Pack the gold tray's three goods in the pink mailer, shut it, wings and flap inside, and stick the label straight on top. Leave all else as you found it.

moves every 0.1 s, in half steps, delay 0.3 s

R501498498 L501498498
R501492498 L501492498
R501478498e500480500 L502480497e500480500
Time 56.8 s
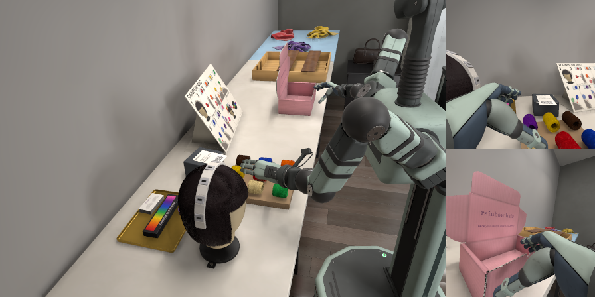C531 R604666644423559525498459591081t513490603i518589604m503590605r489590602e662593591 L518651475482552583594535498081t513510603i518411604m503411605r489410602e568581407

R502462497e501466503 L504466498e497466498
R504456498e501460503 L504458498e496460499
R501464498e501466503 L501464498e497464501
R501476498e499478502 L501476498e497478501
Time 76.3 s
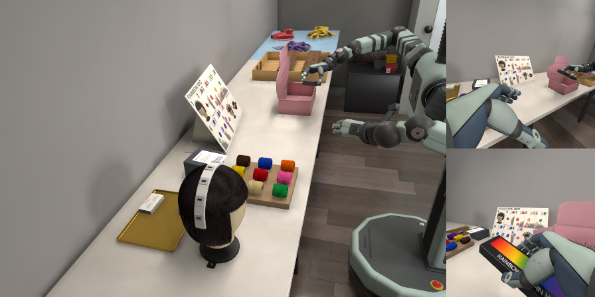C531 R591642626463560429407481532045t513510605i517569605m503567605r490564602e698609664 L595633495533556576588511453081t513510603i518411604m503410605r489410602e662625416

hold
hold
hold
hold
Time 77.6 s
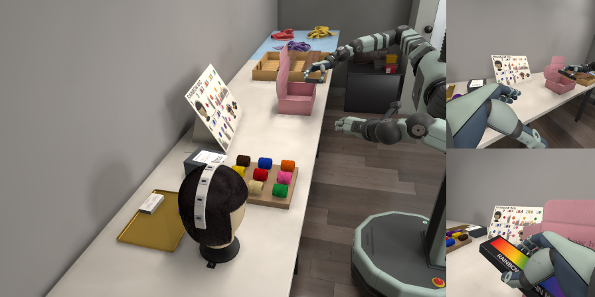C531 R595644637466560428406481529045t514510604i517569605m503567605r490564602e704609668 L598633498534556576587512452081t513510603i518411604m503410605r489410602e665625420

R491520593501486498500
R491518585501488498500
R497512551501492498500
R503504517
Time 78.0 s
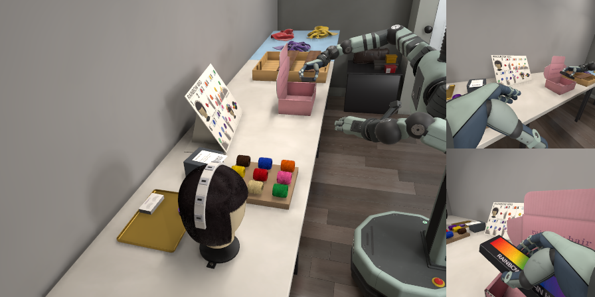C531 R593650658474561425404483520045t514510604i517569605m503567605r490564602e696608668 L598633499534556576587511452081t513510603i518411604m503410605r489410602e665625420

hold
hold
hold
R500500500
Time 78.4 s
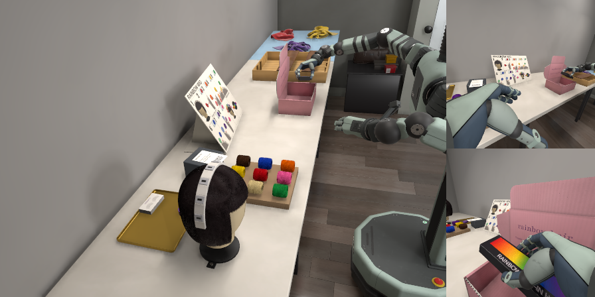C531 R592653669480562424402484513045t514510604i517569605m503567605r490564602e687610667 L597634499534556576587511452081t513510603i518411604m503410605r489410602e665625420

R491504496507502497500
R475514491521504494500
R465524484530506491500
R462536484533506491500
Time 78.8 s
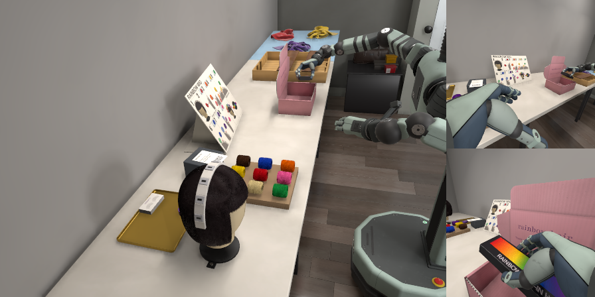C531 R593653669479562424402484513045t514510604i517569605m503567605r490564602e687610667 L598633499534556576587511452081t513510603i518411604m503410605r489410602e665625420

R469554489529506493500
R481576492518504495500
R493592496t500518497r500498500
R500596500
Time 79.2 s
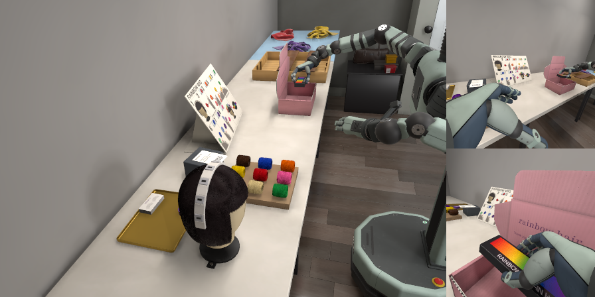C531 R585660667481577440402487514045t514510604i517569605m503567605r490564602e679605664 L598633498534556576587511452081t513510603i518411604m503410605r489410602e665625420

R500582500
R501562498
R501536498t500509500i500494500m500499500r500499500
R503514499t501500500i500500501m500499500r500499500
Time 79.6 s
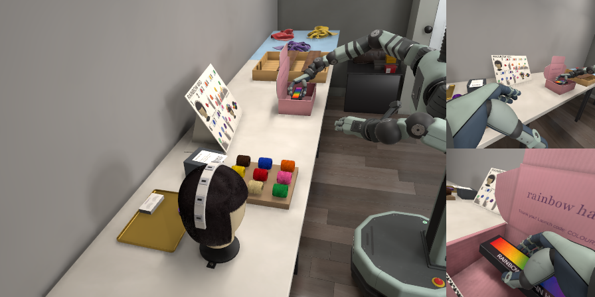C531 R583680667482581444402488514045t513510604i517569605m503567605r490564602e674615664 L598633499534556576587511452081t513510603i518411604m503410605r489410602e665625420

Rt500499500i500501500m500501500r500501500
hold
Rt500500499i500501500m500502500r500502500
Rt500499500i500501500m500502500r500502500
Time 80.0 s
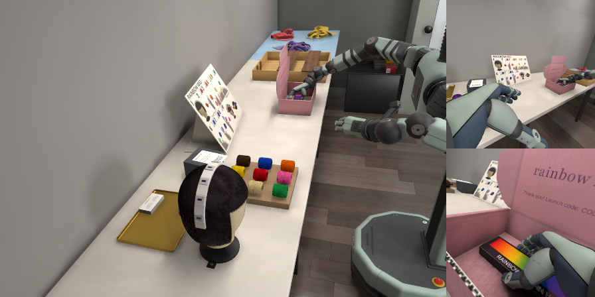C531 R583687667482581444402488515047t513509605i518569606m503567605r490564602e672618663 L598633499534556576587511452081t513510603i518411604m503410605r489410602e665625420

Rt500496500i500505500m500505500r500505500
Rt500495500i500505499m500506500r500509500
Rt500497500r500509500
Ri500501500
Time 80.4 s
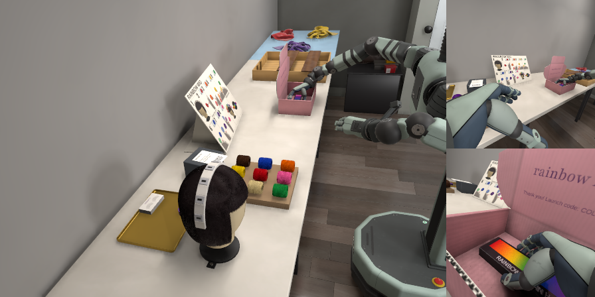C531 R583687667482581444402488515051t513507604i518571606m503569605r490566602e672618663 L598633498534556576587511452081t513510603i518411604m503410605r489410602e665625420

hold
hold
hold
Rt500501500
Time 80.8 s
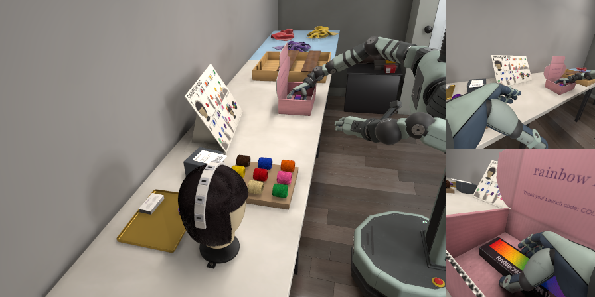C531 R583687667482581444402488515060t513503604i518576605m503575605r490576602e672618663 L598633498534556576587511452081t513510603i518411604m503410605r489410602e665625420

hold
R501498498
R502498497
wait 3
R503454499
R503410499
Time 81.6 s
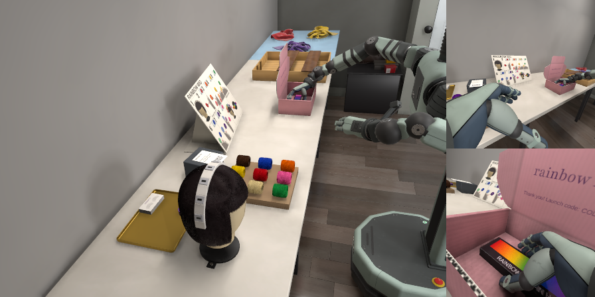C531 R583687666482581444402488515059t513504604i518575606m503575605r490576602e672618663 L598633498534556576587511452081t513510603i518411604m503410605r489410602e665625420

R503390499502500501500
R506394494t500499500m500501500e529448503
R510402478496502502500
R517418456491506503500i500501500m500502500r500501500
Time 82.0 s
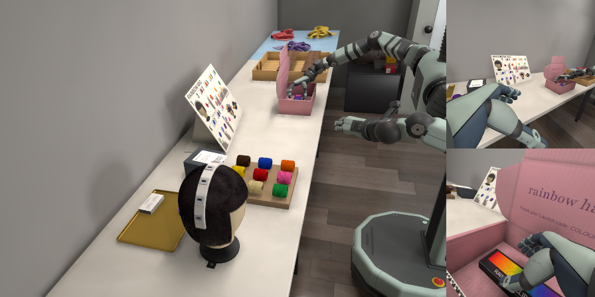C531 R583675666482581444402488515059t513504604i518575606m503575605r490576602e675612664 L598633499534556576587511452081t513510603i518411604m503410605r489410602e665625420

R527444431486508507500t500498500i500502500m500502500r500502500
R535468412482510509500t500499500i500501500m500501500
R537480405479510510500t500497500i500502500m500502500r500502500
R537484402479510510500t500499500m500501500
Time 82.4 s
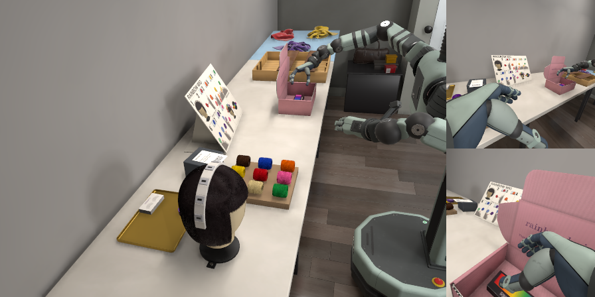C531 R585655660478578441403486518060t513503604i518576606m503576605r490576602e684602665 L598633499534556576587511452081t513510603i518411604m503410605r489410602e665625420

R536486404481510511500t500497500i500503500m500503500r500503500
R534486410482510509500
R522492442487506506500
R509496479
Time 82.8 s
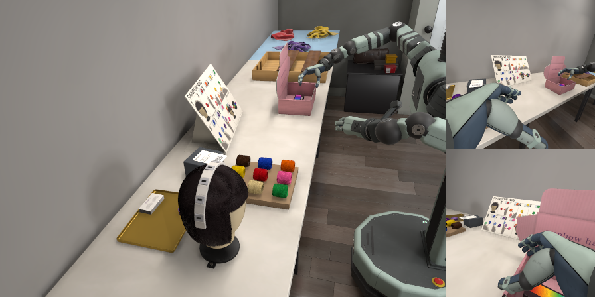C531 R593651636466565432406482530065t513501604i518578606m503578605r489579602e701606668 L598633499534556576587511452081t513510603i518411604m503410605r489410602e665625420

hold
hold
hold
hold
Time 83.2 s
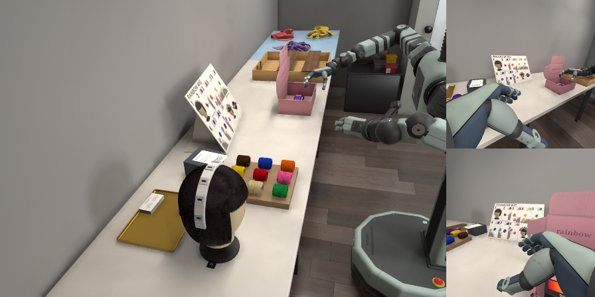C531 R595649629462560430408481533068t513499604i518580606m503580605r489580602e704608668 L598633498534556576587511452081t513510603i518411604m503410605r489410602e665625420

B501502501
B505507504
B510514509
B515521514
B520528519
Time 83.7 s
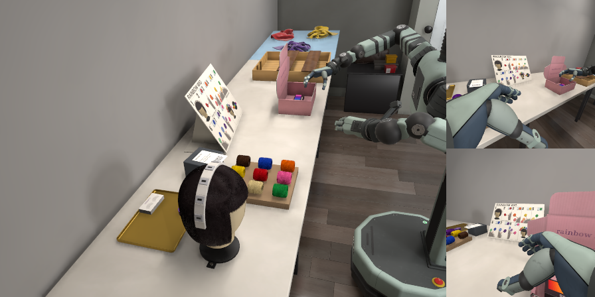C531 R595649628462560429408481533068t513499604i518580606m503580605r489580602e702608667 L598633498534556576587512453081t513510603i518411604m503410605r489410602e664625419

B524535523
B528541527
B531546530
B534551534
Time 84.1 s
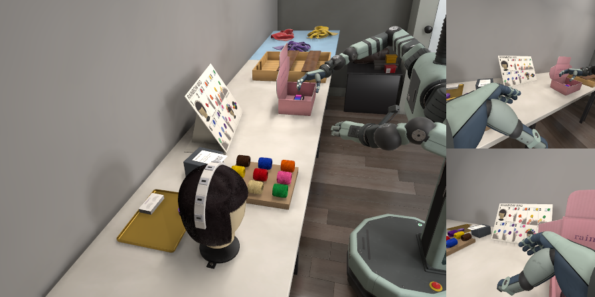C531 R583649619465560428406481530068t513499604i518580606m503580605r489580602e690608662 L591633488531556577589512456081t513510603i518411604m503410605r489410602e661625412

B536554536
B537556537
B538558538
B539559539
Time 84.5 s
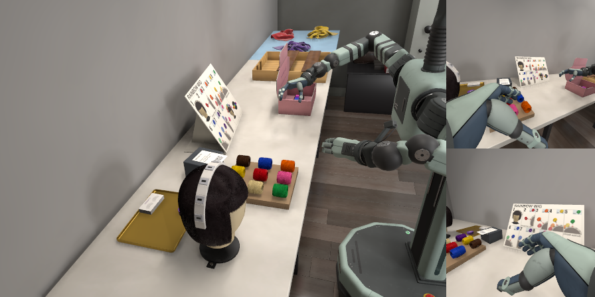C531 R558649593472560425404481521068t513499604i518580606m503580605r489580602e660608645 L577633464524556579593511464081t513510603i518411604m503410605r489410602e654625394

B539558538
B538556537
B536554535
B534551533
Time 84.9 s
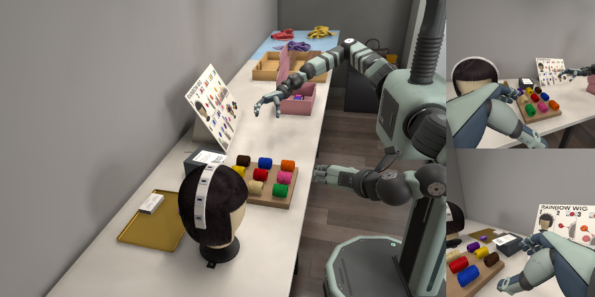C531 R526649553482560422402481508068t513499604i518580606m503580605r489580602e617608615 L562633427513556582596511476081t513510603i518411604m503410605r489410602e647625365

B531546531
B528541528
B525536524
B520529519
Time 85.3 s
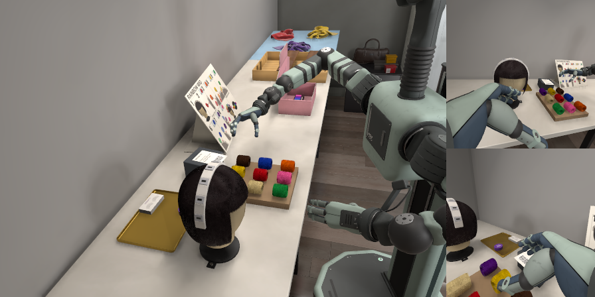C531 R507649521489560421402481499068t513499604i518580606m503580605r489580602e595608595 L554634399506556583598511485081t513510603i518411604m503410605r489410602e644625349

B515522514
B510515510
B506507505
hold
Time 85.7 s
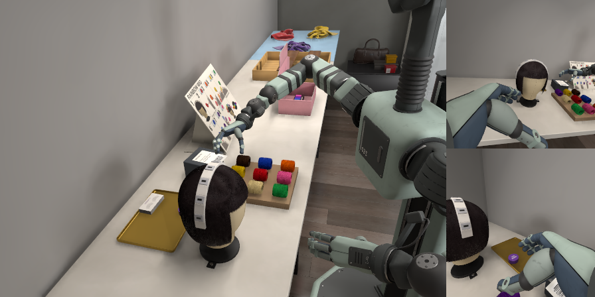C531 R493649494495560421402481492068t513499604i518580606m503580605r489580602e576608575 L549634377500556583599511493081t513510603i518411604m503410605r489410602e643625333

hold
hold
hold
R494500498500502500500
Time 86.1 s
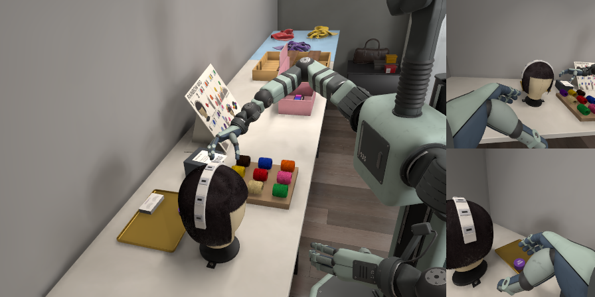C531 R490649488496560420402481490068t513499604i518580606m503580605r489580602e571609570 L548634371498556583599512494081t513510603i518411604m503410605r489410602e643625329

R464508500501510503500
R431518502501520503500
R414522503499524504500
R412522502501524506500
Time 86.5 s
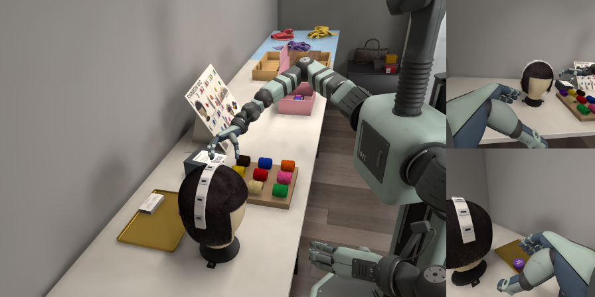C531 R489649489495560420402481492068t513499604i518580606m503580605r489580602e569607569 L548633372498556583599511494081t513510603i518411604m503410605r489410602e643625329

R414522503501526506500
R414520503501526506500
R414520503501526506500
R412520502501526506500
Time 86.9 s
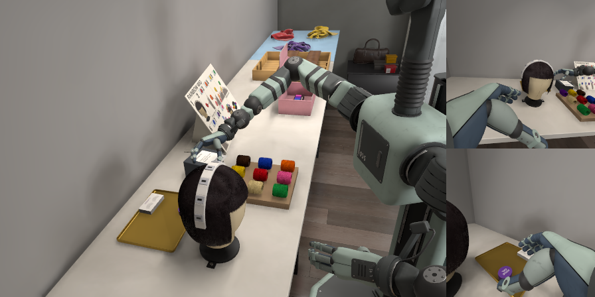C531 R472654489482561423403479506068t513499604i518580606m503580605r489580602e558604563 L548634372498556583599511494081t513510603i518411604m503410605r489410602e643625329

R412522502499526504500
R412520502498526506500
R412522502501526506500
R420520502501524506500
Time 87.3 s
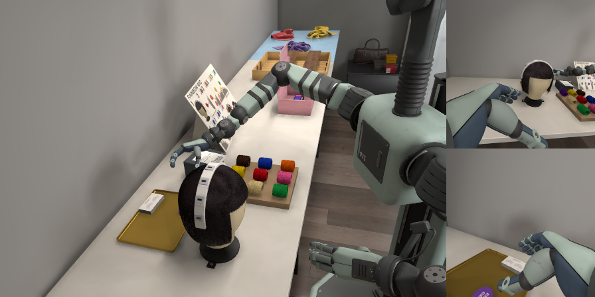C531 R452659490466561428406475524068t513499604i518580606m503580605r489580602e546605552 L548633372498556583599511494081t513510603i518411604m503410605r489410602e643625330

R451510501501516503500
R484502502
hold
hold
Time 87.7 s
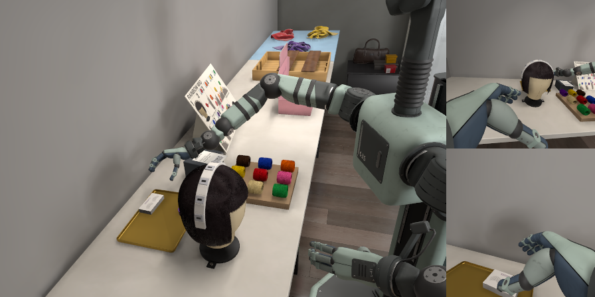C531 R433664491451559436413472540068t513499604i518580606m503580605r489580602e535611538 L548634372498556583599511494081t513510603i518411604m503410605r489410602e643625330

hold
hold
R501500503
hold
